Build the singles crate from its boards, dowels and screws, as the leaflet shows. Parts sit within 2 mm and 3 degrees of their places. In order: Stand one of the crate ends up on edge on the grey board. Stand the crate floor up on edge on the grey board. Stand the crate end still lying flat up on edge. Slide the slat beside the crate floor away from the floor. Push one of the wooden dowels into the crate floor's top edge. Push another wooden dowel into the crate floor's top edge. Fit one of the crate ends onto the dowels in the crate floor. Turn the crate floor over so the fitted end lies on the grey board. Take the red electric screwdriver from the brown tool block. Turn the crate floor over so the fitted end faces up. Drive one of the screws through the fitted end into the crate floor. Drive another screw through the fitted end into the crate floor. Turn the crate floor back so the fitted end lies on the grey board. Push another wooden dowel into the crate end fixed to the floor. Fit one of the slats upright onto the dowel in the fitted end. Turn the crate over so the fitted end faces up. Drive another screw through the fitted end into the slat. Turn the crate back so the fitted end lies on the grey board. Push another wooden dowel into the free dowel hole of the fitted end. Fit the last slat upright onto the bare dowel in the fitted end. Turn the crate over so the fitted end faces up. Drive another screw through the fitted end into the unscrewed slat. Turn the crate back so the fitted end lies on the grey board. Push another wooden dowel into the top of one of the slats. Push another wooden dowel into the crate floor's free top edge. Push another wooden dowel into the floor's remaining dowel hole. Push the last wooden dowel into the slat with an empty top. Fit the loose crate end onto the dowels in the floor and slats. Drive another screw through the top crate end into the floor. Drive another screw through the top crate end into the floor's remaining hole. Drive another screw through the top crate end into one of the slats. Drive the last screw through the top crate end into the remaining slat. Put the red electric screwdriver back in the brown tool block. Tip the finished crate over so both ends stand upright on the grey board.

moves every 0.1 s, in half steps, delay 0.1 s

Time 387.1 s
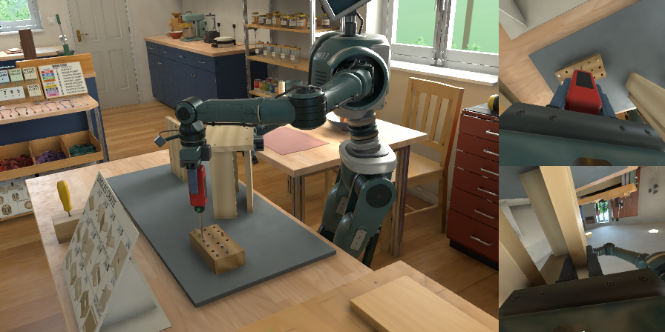C522 R490636619498500400600499498018e544626725 L456627529498600500511500599042e528568505

L500506502
L498506502
L498506500
L498506498
hold
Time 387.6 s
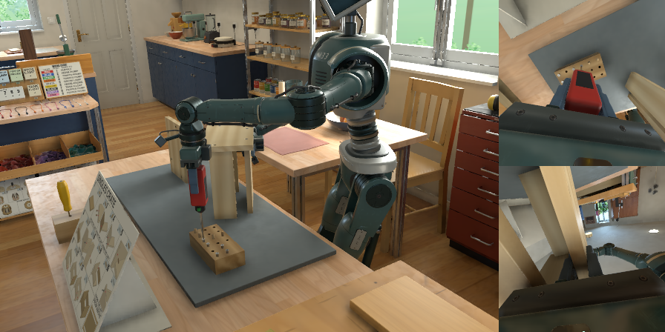C522 R490636619498500400600499498018e544626725 L456627529498600500511500599042e528568505

hold
L500502500
L500504500
hold
hold
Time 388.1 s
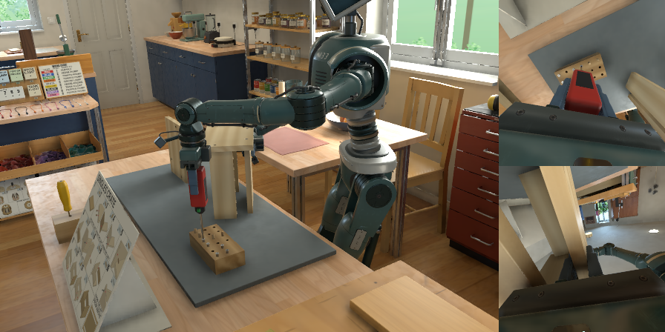C522 R490636619498500400600499498018e544626725 L456628529498600500511500599042e528568505

L500504500
hold
hold
hold
hold
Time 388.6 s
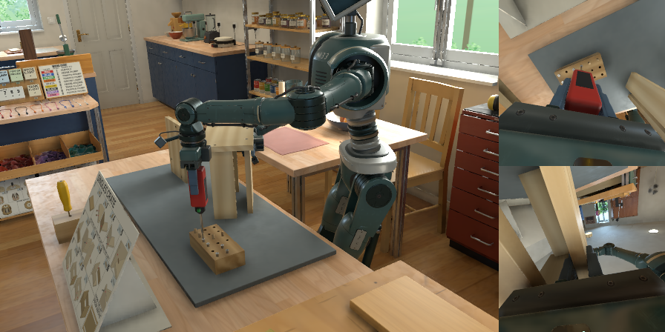C522 R490636619498500400600499498018e544626725 L456628529498600500511500599042e528568505

L500502500
hold
hold
hold
hold
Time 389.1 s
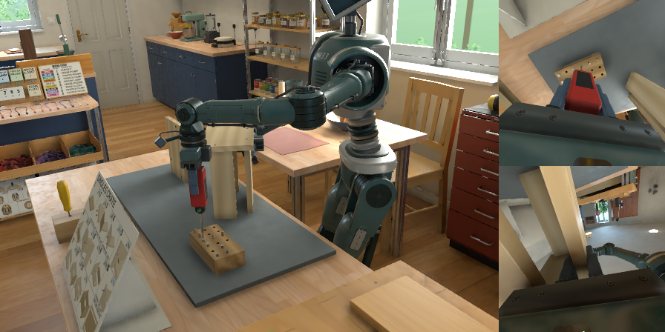C522 R490636619498500400600499498018e545626725 L456628529498600500511500599042e528568505

hold
L500498500
L500496500
L498490500
L498482500
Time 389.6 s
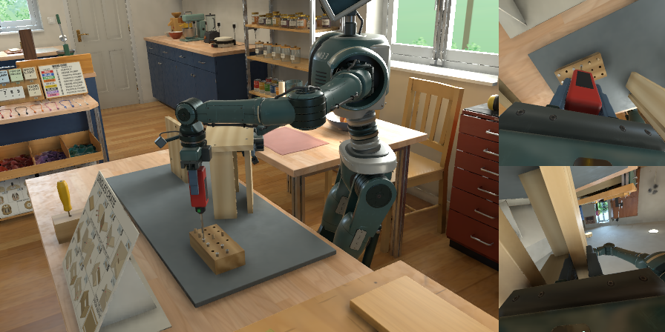C522 R490636619498500400600499498018e545626725 L456628529498600500511500599042e528568505

L498476502
L500472502
L500468500
L500464500
L498460500
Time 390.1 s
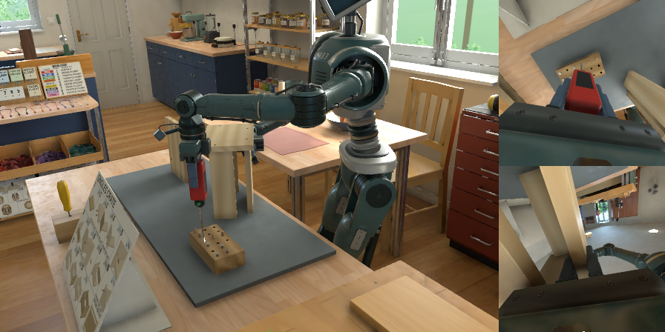C522 R490636619498500400600499498018e545626725 L456622529498600500511500599042e528567505

L500456502
L501454508
L502456514
L501466520
L501474522
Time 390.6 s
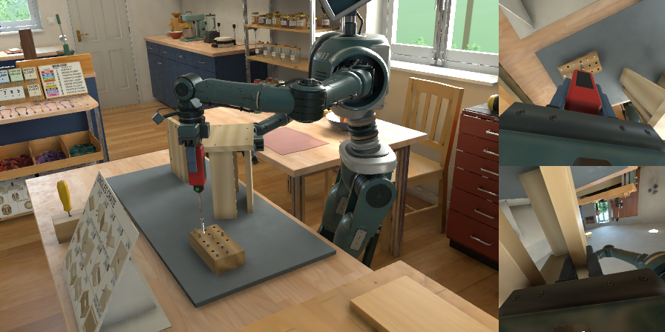C522 R490636619498500400600499498018e545626725 L456611530498600500511500599042e528564505

L502486516
hold
hold
hold
L502484512
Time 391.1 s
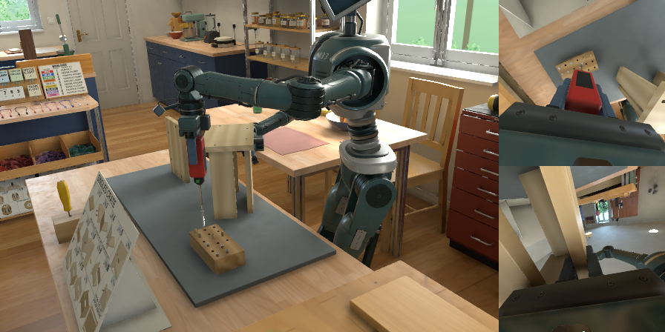C522 R490636619498500400600499498018e545626725 L457608533498600500511500599042e527563506

L503470526
L507454539
L508444549500498500500
L510430559
L511422567500498500500
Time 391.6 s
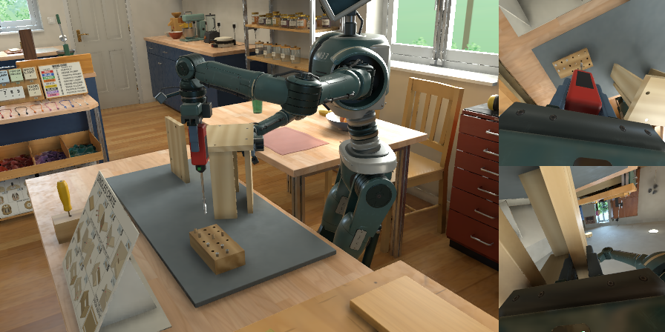C522 R490636619498500400600499498018e545626725 L458597542498600500510500599042e524558509

L511418571e474458530
L509418569500498500500e478440533
L509418569500496500500e485428536
L509418571e489420542
L510420573500496500500e490422548
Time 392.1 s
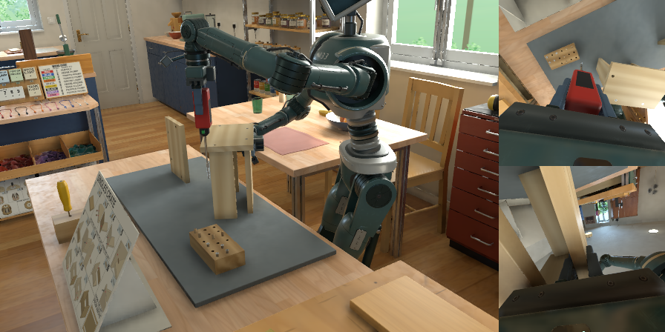C522 R490636619498500400600499498018e545626725 L461578559498600500508500600042e519547516

L510424573500496500500e493428551
L511438571500494500500e496436549
L513454567500494500500e498450545
L511474557500496500500e494470535
L510490543500496500500
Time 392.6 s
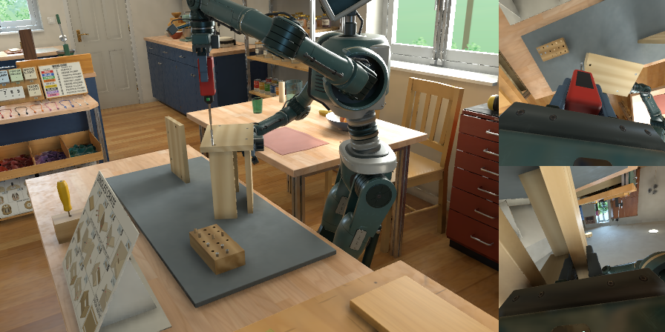C522 R490636619498500400600499498018e544626725 L464561578498600500504500600042e517529529

L506502528
L504508516
hold
hold
L500498500
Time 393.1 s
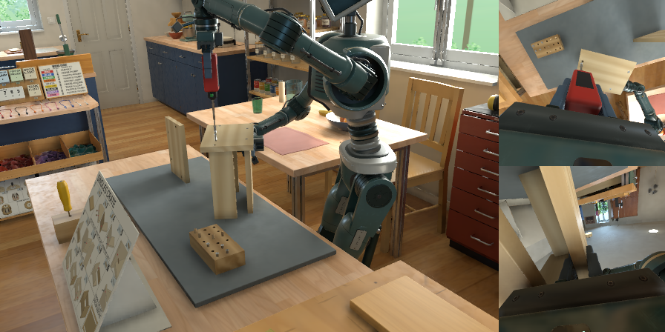C522 R490636619498500400600499498018e545626725 L466561585498600500502500600042e516527532

hold
hold
L496504502
L492508503
L490510503
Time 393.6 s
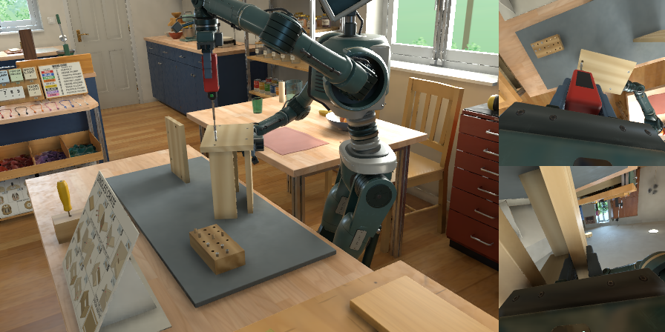C522 R490636619498500400600499498018e545626725 L466562585498600500502500600042e516528532

L494510501
L496514501
L498516500
L500518500
L500518500
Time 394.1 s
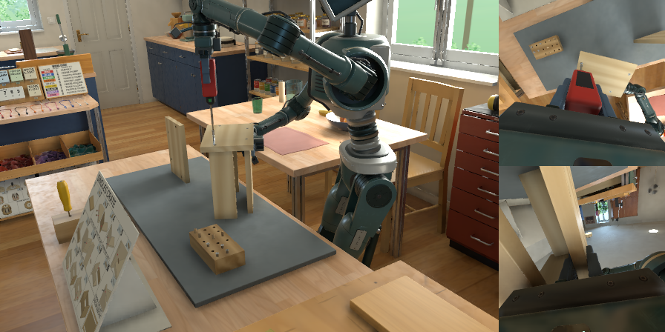C522 R490636619498500400600499498018e545626725 L464565585498600500502500600042e514529532

hold
hold
hold
L500504500
L500516500
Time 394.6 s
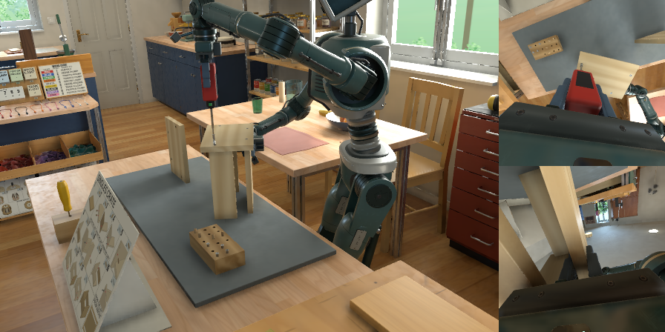C522 R490636619498500400600499498018e545626725 L464568585498600500502500600042e514530531

L500524500
L500526500
L500530500500500500500
L498532498
hold
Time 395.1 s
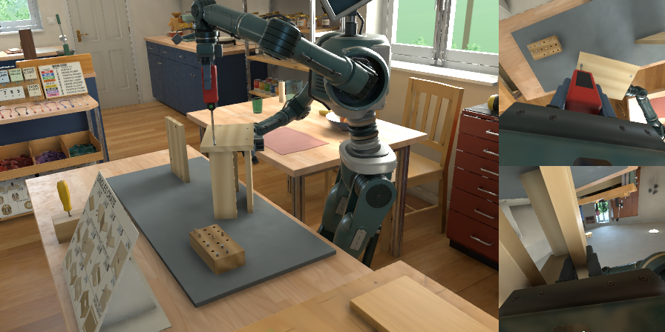C522 R490636619498500400600499498018e544626725 L465570586497600500501500600042e514531530

hold
L496530499
L496532499
L496538497496502499500
L495542493494502499500
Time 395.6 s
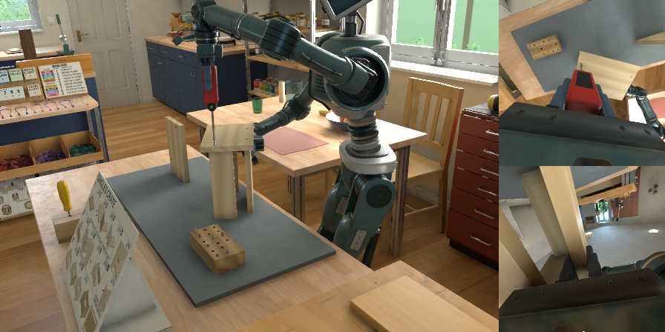C522 R490636619498500400600499498018e544626725 L465570585497600500501500600042e514531530

L495544491492502499500
L494546489490502497500
L494546487
hold
hold
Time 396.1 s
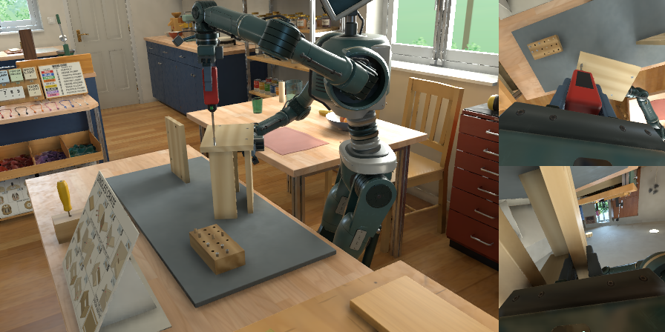C522 R490636619498500400600499498018e544626725 L465571586497600499501501600042e514532530

hold
hold
L494544489488504500500
L494546487
L494548485486504498500
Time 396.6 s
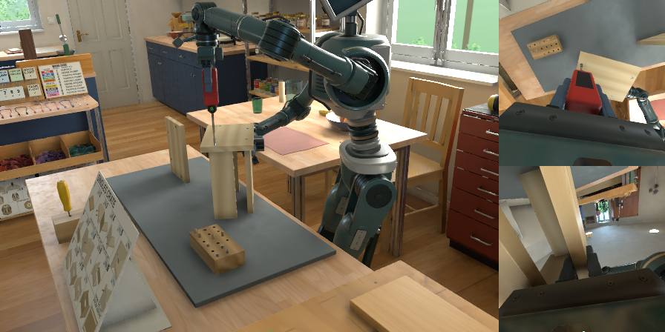C522 R490636619498500400600499498018e544626725 L465572586497600499500501600042e514532530

L494550483486504498500
L494550483484504498500
hold
hold
hold
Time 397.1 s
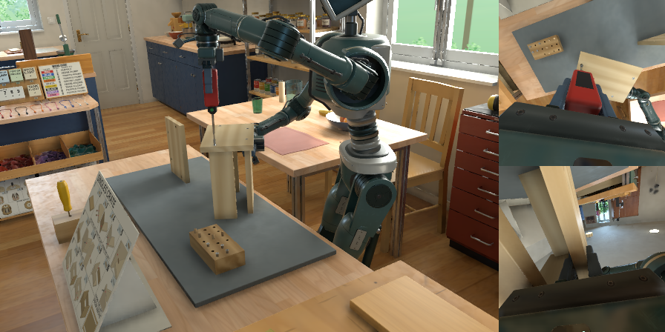C522 R490636619498500400600499498018e544626725 L465573586497600498500502600042e514532530

hold
hold
L494546483
L494550483
L494550483
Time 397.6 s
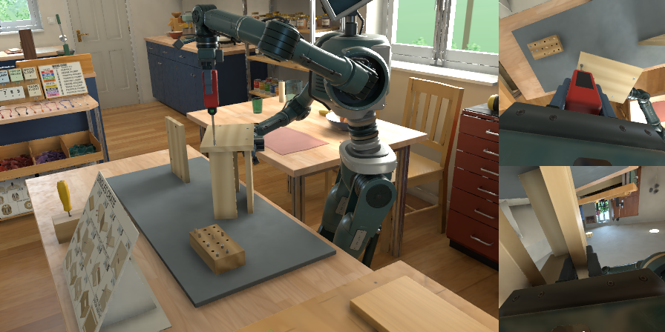C522 R490636619498500400600499498018e545626725 L465574586497600498500502600042e514532530

L494552483
hold
hold
hold
hold
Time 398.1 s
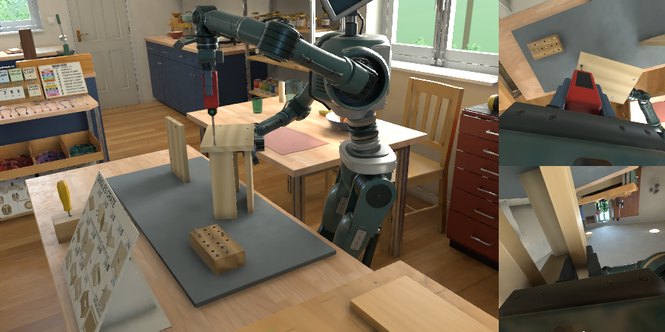C522 R490636619498500400600499498018e545626725 L465574586497600497500503600042e513533530

hold
L494544483488506498500
R497504504502498500500 L494542485492506499500
L494542489494506499500
L495540493496506499500
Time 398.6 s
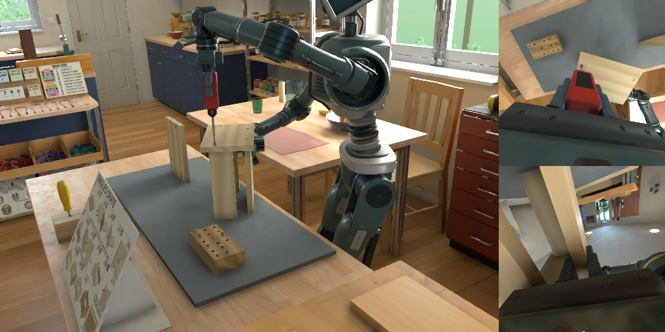C522 R490636619498500400600499498018e545626725 L465575585497600498499502600042e514533530

L496540497498508498500
L496538499500508498500
L496538501502508500500
L496538501
hold
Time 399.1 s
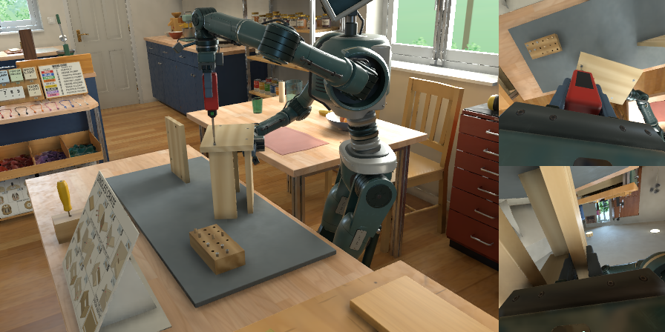C522 R490636619497500400600499497018e545626725 L465575585497600500499500600042e514534529

L494538501
hold
L494538501
L496538501
L496538501
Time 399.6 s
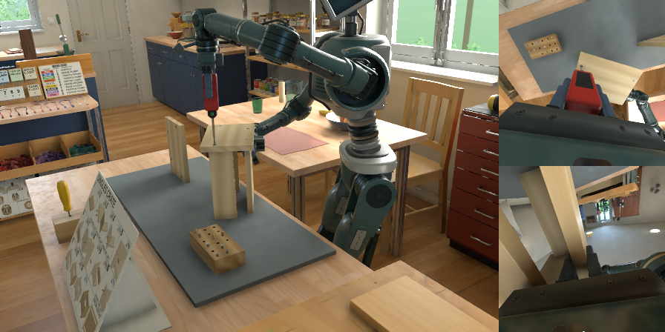C522 R490636619497500400600499497018e545626725 L465576585497600500498500600042e514534529

hold
L494538499
L496538499
L496538499
L496538501
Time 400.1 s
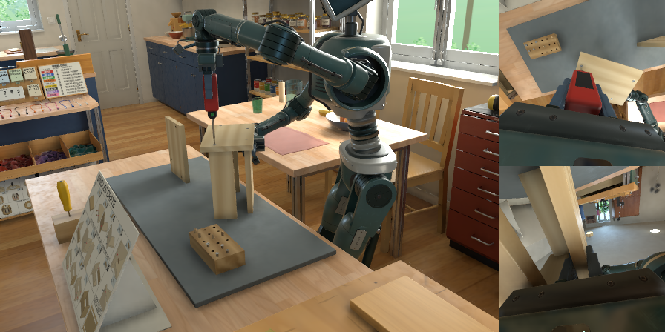C522 R490636619497500400600500497018e545626725 L465577585497600500498500600042e514534529

hold
hold
hold
L496536499
hold
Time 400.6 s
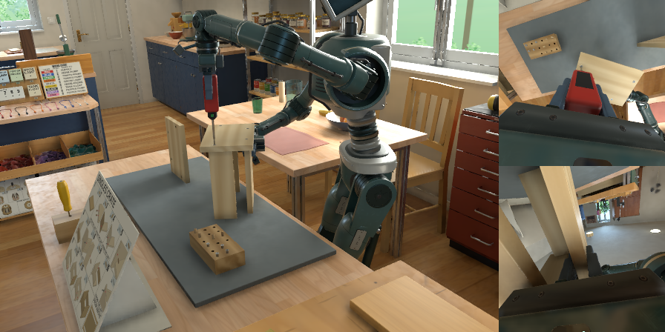C522 R490636619497500400600499497018e545626725 L465577585497600500498500600042e514534529

hold
hold
L494536501
L496538501
L496538501
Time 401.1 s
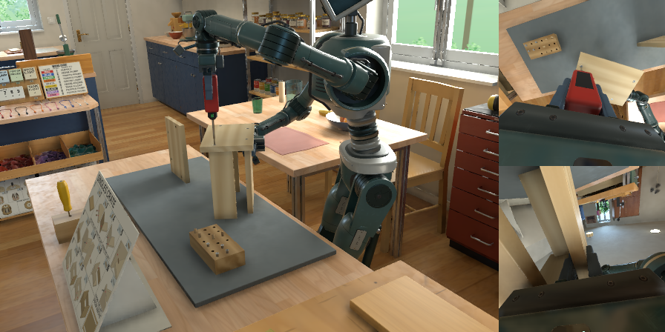C522 R490636619497500400600499497018e545626725 L465577585497600500497500600042e514534529

hold
hold
hold
hold
L496528499
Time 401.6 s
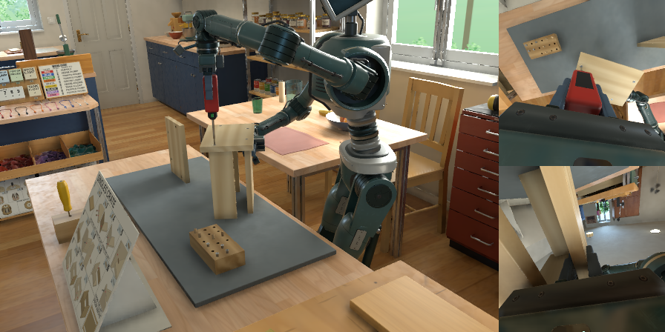C522 R490636619497500400600499497018e545626725 L465577585497600500497500600042e514534529

L496516499
L496500499
L498482498
L497468494
R499502504 L498458484
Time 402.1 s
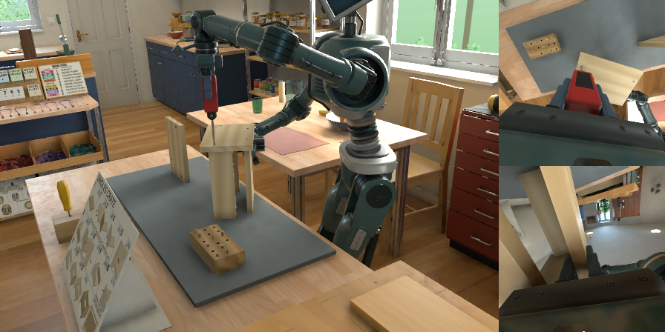C522 R490636619497500400600500497018e545626726 L464577585497600501498499600042e514535528

R502498502 L493462459493510505500
R503494506 L483468434489510511500
R503486510 L472474411486510516500
R506478515 L466482397479506521500
R501452504495498507500 L481498430492504513500
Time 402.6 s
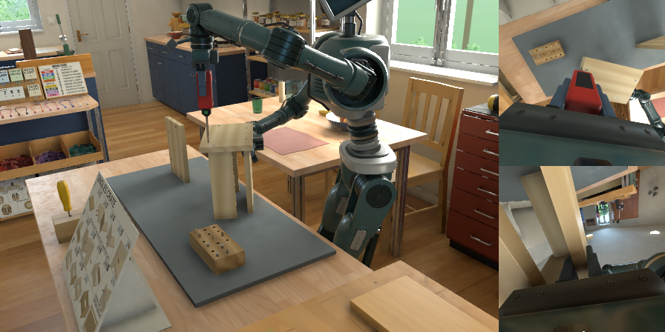C522 R489635619498503400600498498017e543624727 L460571574493600501504499600042e518535523

R498452498492498515500 L487498447497504508500
R494466497493500527500 L494498471499502504500
R490482497493500537500 L499498490
R486492500494500547500
R486498498495500553500
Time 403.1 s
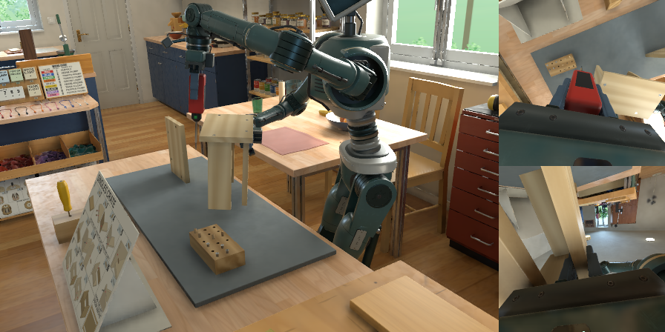C522 R488628619498503400599512499018e541622728 L457571562486599497506504600042e521537518

R484502498495502555500
R484502498495502553500
R484504500497502553500
R484502498497502553500
R484504498495500553500
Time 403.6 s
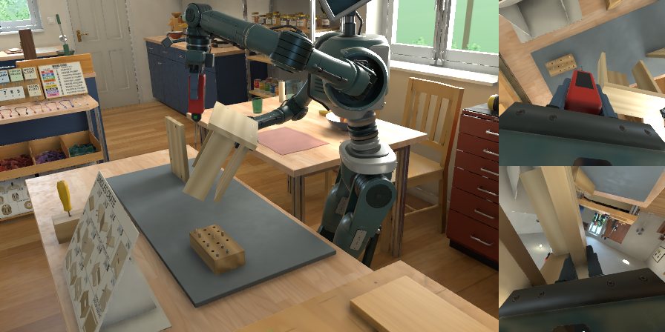C522 R483630619497503400584555499018e542626724 L457571562486599497506504600042e521537518

R484502498495500553500
R484502500497502553500
R484502500497502553500
R486502500495500553500
R486502498495500553500
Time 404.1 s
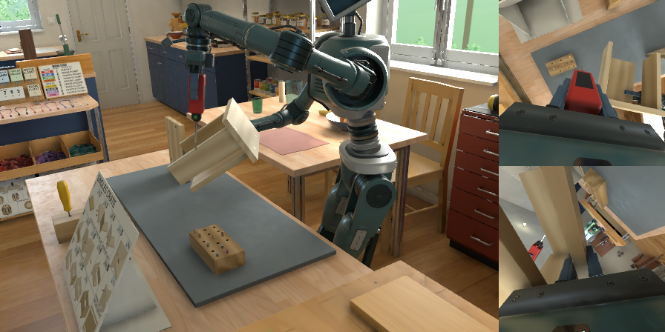C522 R479633619495503400550587501018e542629718 L457571562486599497506504600042e521537518

R484502498497502551500
R484502498497502551500
R484502500495500551500
R484500500495500551500
R484502500496502549500
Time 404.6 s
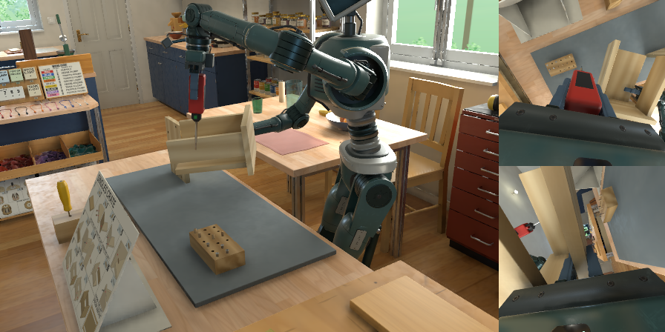C522 R474635619495502400504600502018e542632712 L457571562486599497506504600042e521537518

R484502498497502551500
R486502498494500549500
R486502498494500549500
R484502500496502547500
R484502500496502549500
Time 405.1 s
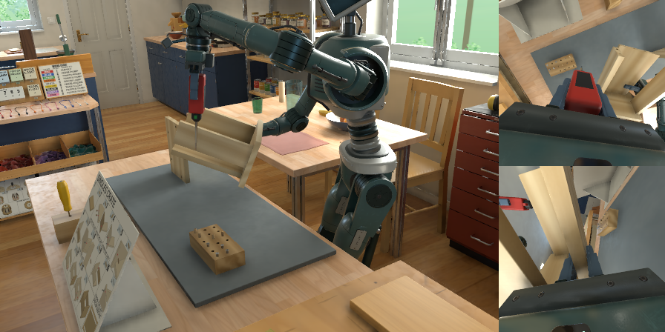C522 R470638619495500400458591502018e540633707 L457571562486599497506504600042e521537518

R484500500496500547500
R486502498496500547500
R484502498496500545500
R484502498494500545500
R484500500494500545500
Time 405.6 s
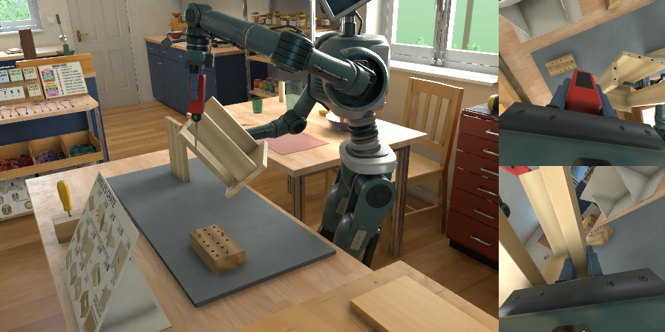C522 R465640619495500400421561504018e538633702 L457571562486599497506504600042e521537518

R486502500496500545500
R484502500496500545500
R486502498496500545500
R486508500495502537500
R490514499495502527500
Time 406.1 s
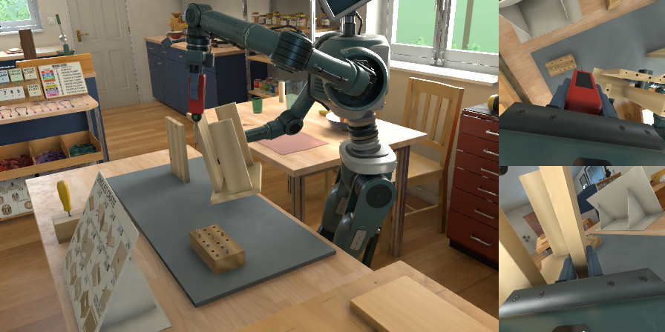C522 R460643619497499400402519503018e534632696 L457571562486599497506504600042e521537518

R494516501494500513500
R500514498494500503500
R502506500494500497500
hold
hold
